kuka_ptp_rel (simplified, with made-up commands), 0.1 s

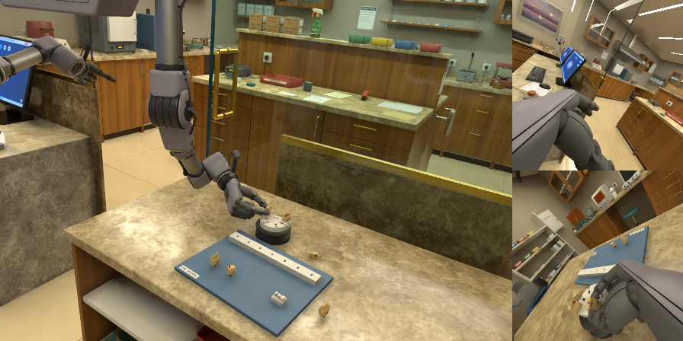R joints -12 4 53 -44 -96 -122, 102 -485 64, -2 -96 -28, -98 8 -21, 6, tips 13 31 124, 22 59 124, 5 45 63, -12 43 56, -28 40 51. L joints -28 10 132 156 41 -75, 423 216 310, 80 -37 -47, -43 -90 -3, 96, tips 15 12 123, 26 -105 124, 5 -106 125, -16 -106 122, -40 -102 103. Torso joints 727. Base. Camera -833 -629 580, 91 17 -39, 22 -97 9

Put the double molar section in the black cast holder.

R: PTP_REL {A1 0.30, A2 -0.17, A3 -0.97, A4 -0.08, A5 0.42, A6 0.51}
R: GRIP(0.0)
L: PTP_REL {A1 -0.04, A2 0.08, A3 0.04, A4 -0.01, A5 0.03, A6 0.07}
